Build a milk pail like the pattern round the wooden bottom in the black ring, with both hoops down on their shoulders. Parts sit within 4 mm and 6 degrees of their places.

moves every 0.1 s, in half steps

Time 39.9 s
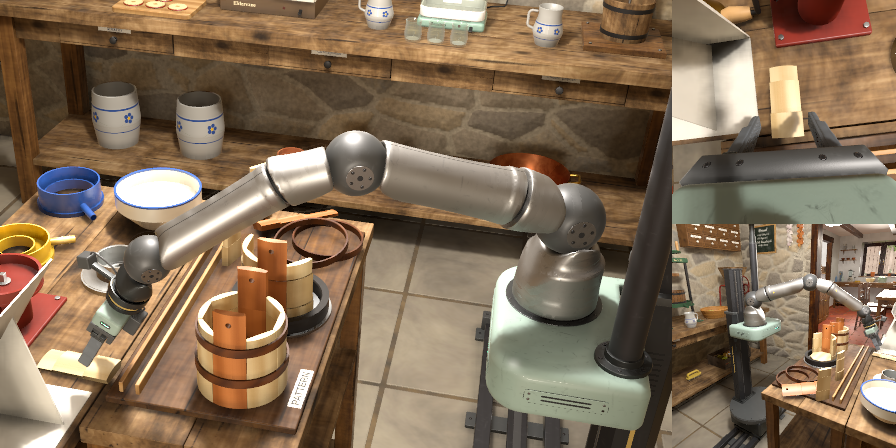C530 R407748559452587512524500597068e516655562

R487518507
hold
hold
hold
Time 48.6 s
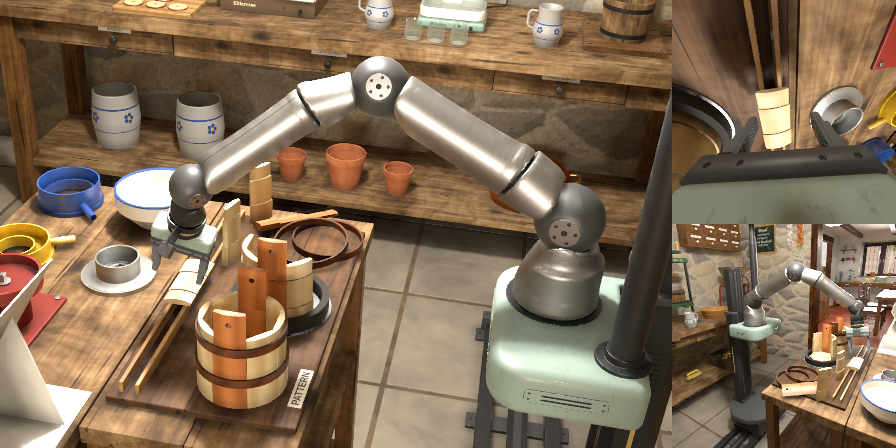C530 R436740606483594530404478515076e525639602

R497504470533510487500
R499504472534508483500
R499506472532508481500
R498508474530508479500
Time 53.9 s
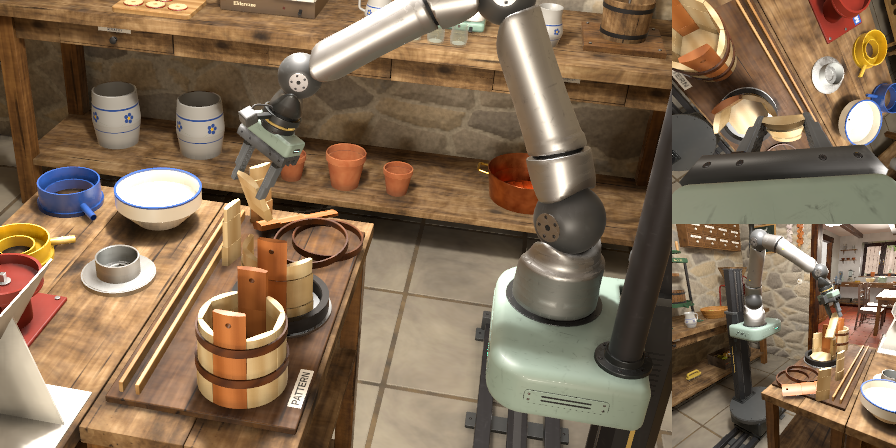C530 R472693612460592495427471561053e576599609

R583496520467508513500e586484526
R581520519467508513500e577498539
R575540519467510511500e570518567
R565556516465512509500e564540590
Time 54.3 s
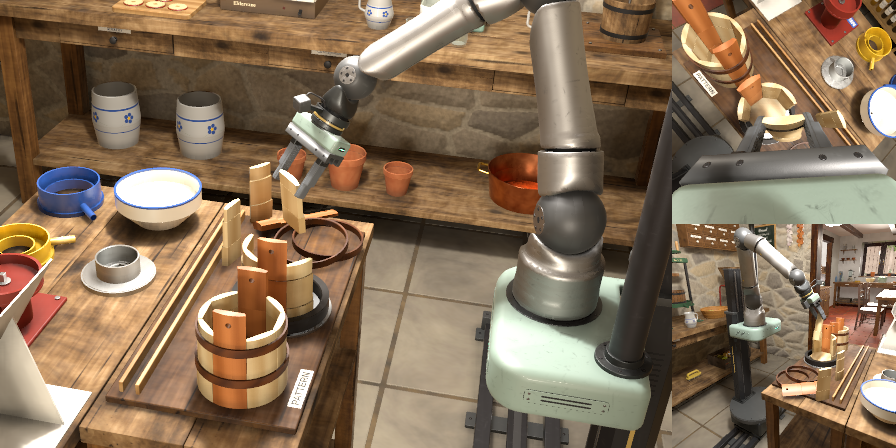C530 R489697616450584477434481573053e593599618

R555566511467512509500e557556602
R541570508469512507500e545568600
R530568505473512506500e530570591
R516554499480508502500e514558566
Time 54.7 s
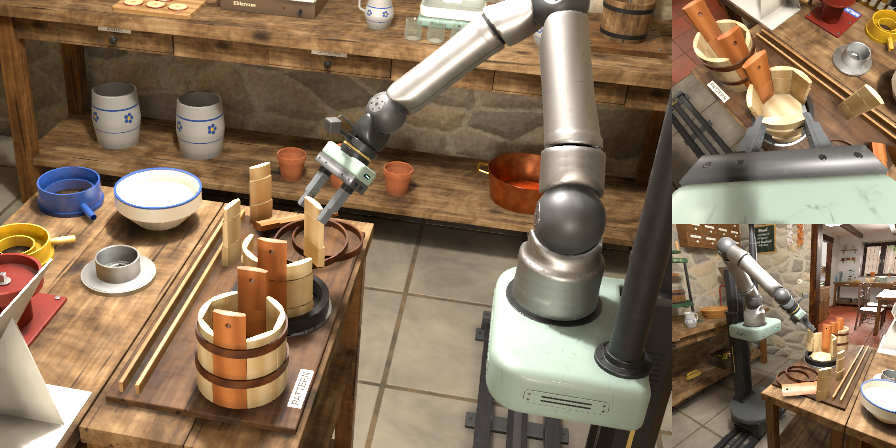C530 R499712618443573463442496581053e604613640

R504538496488506501500e502540540
R493530493e488526523
R487524491e479518514
R488514495e483510507
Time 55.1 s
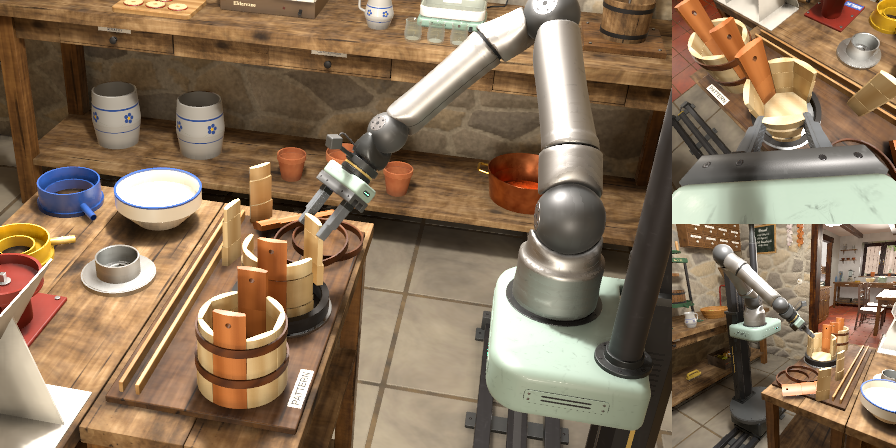C530 R498719617441571461444500583053e602620647

R496504498e494502501
hold
hold
R500504500498500500500
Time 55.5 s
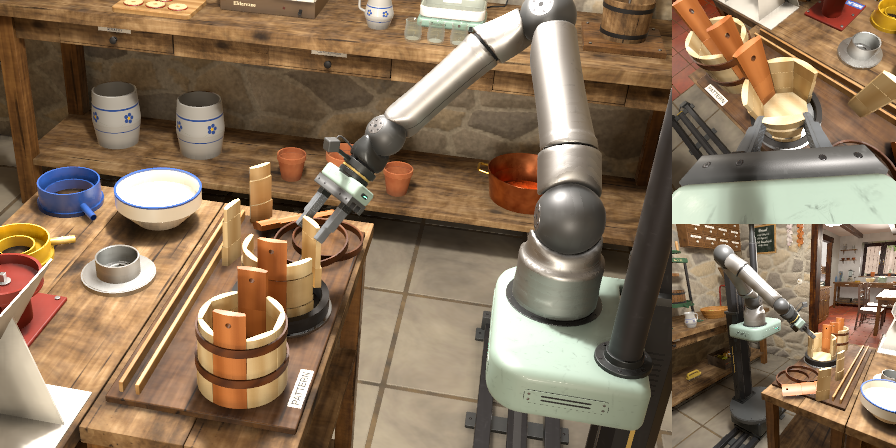C530 R497720617441571461444500583053e601620647

R498508500
R498512500
R500516500
R502522500
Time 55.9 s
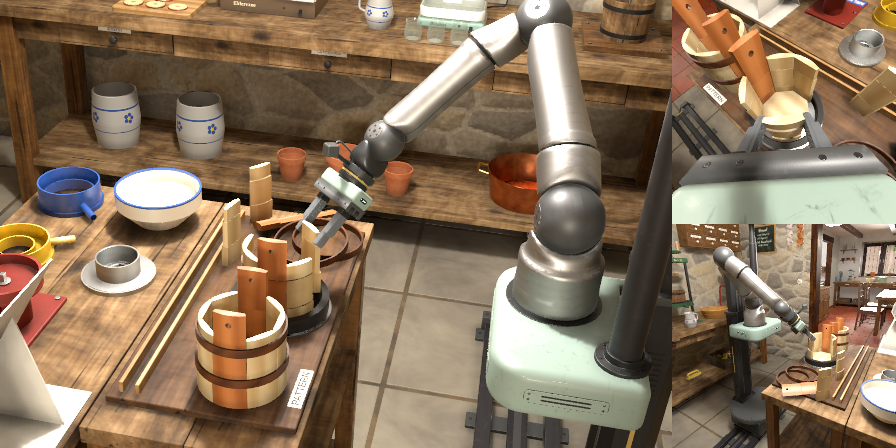C530 R497723617441571460444501583053e600623649

R500526500
R500524500
R498520500
hold
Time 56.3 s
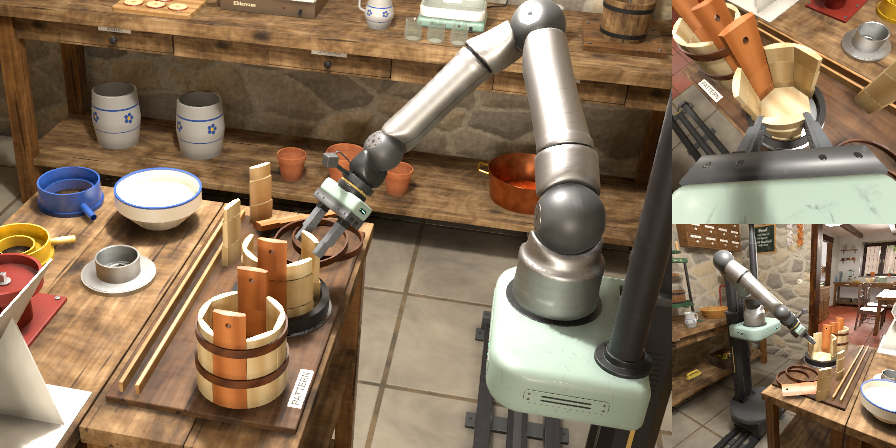C530 R497728616441571460444501583053e598627652

R500502500
hold
hold
R500500500500500500517
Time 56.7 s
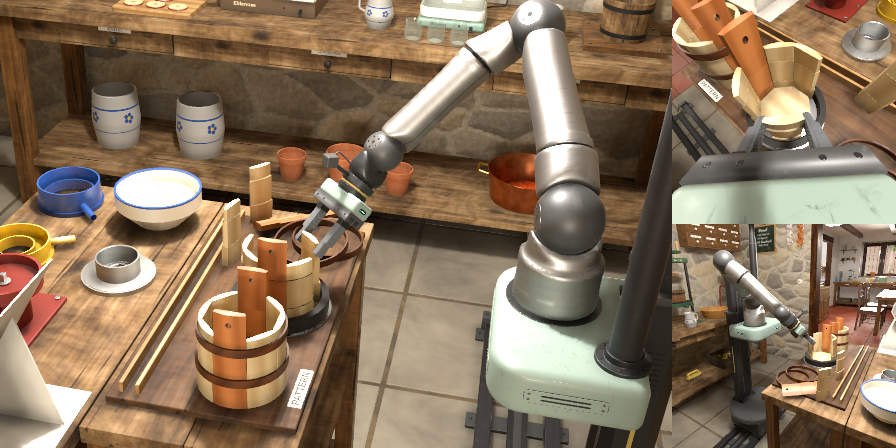C530 R497728616441570460444501583054e598627652

hold
hold
hold
R502498500
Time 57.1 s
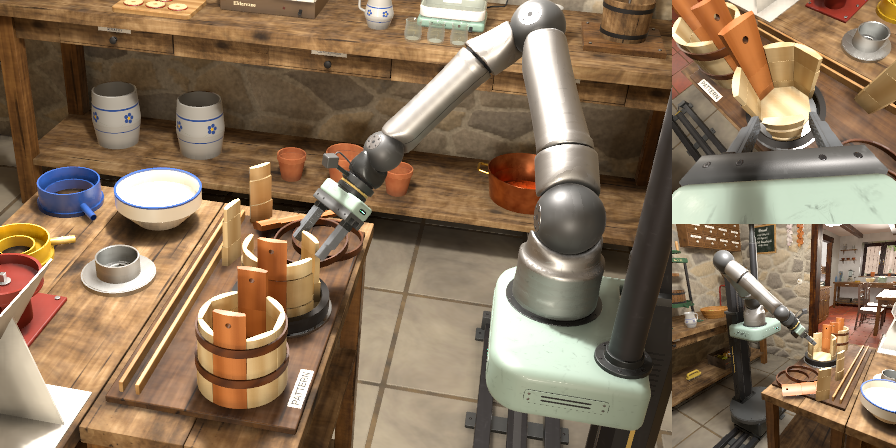C530 R497728616441570460444501583070e598627652

R509488507
R519476514
R525470516
R524468520
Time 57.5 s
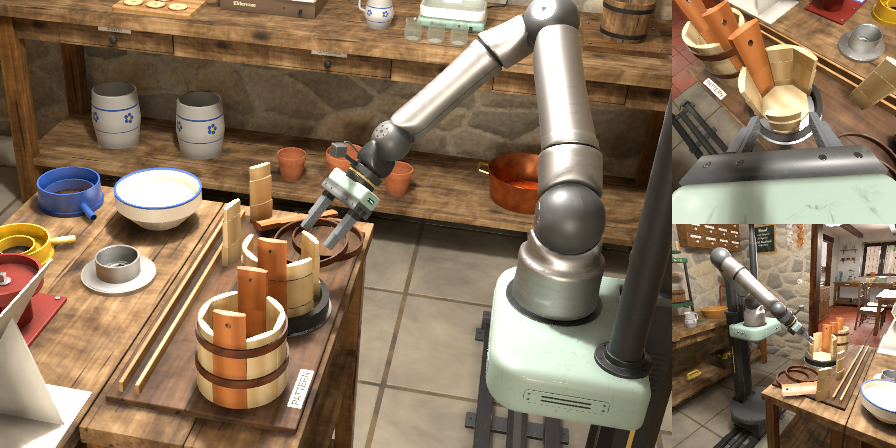C530 R501723619441571460444501583070e604623650

R514470527500500498500
R501474538502498498496
R485480557502498496500
R477486576503498494491e472494493
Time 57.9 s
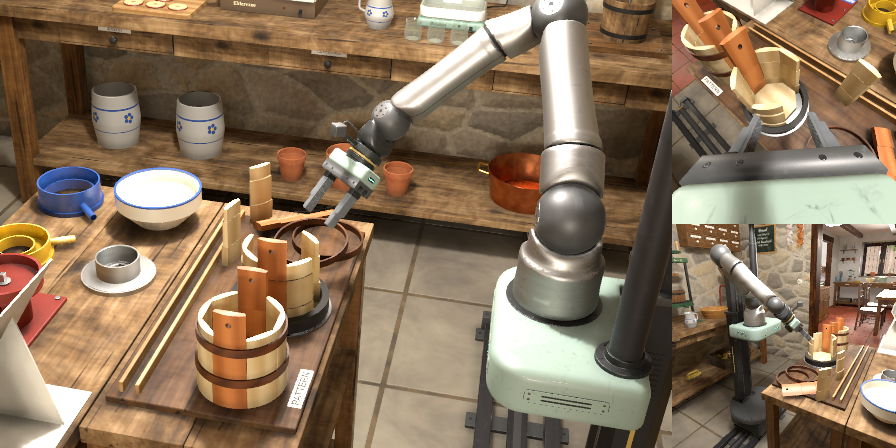C530 R500717630444572461444501583059e606620647

R470490588505496494500e464502501
R465492593505496494493
R465496595505496494500
R463498595507496495493
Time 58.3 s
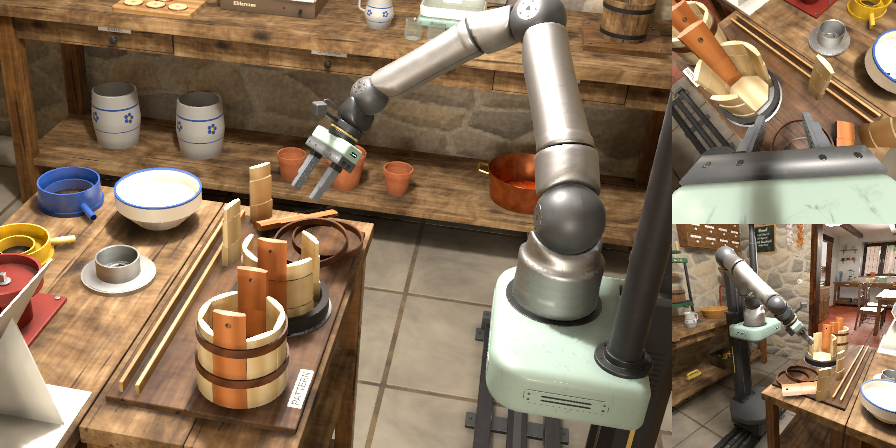C530 R493716651448576461441501580045e597622648

R463498595507498495500
R461498595505498494495
R461500595505496494500
R461502595505496494500
